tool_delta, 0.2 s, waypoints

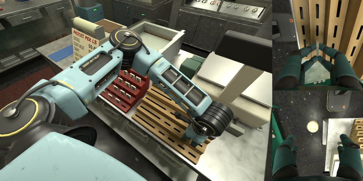R 532 260 -93, 0 100 0, -78 0 63, 112, tips 19 -66 131, 19 66 131, -19 66 131, -19 -66 131. L 223 502 182, 12 98 16, 61 -20 76, 0, tips 19 8 130, 19 -9 131, -19 -5 130, -19 5 130. Base. Head 39 50. Camera 600, 0 77 64, 100 0 0

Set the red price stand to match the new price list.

R500500500500500500500 L550490488502503500499t500488495i500519490m500517491r500484492 B500500500
